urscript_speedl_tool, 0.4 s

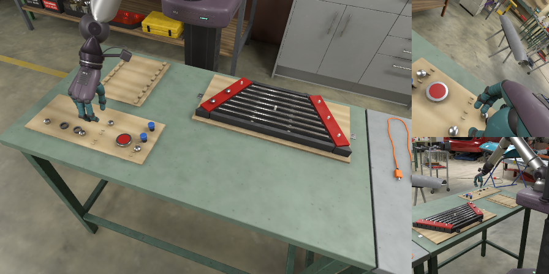R -303 583 565, 0 100 4, -33 4 -94, 31, tips 15 24 124, 24 70 125, 6 70 125, -10 41 66, -21 39 60. Base. Camera 1525, 3 77 63, 100 -4 0

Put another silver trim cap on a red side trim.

speedl(in_tool([-0.071, 0.064, 0.081, 0.02, 0.01, 0.00]), a=5)
rq_move(170)
set_thumb([0.000, 0.000, 0.000])
set_index([0.000, 0.000, 0.000])
set_middle([0.000, 0.000, 0.000])
set_ring([0.000, 0.000, 0.000])
set_little([0.000, 0.000, 0.000])
set_base([0.000, 0.000, 0.000])
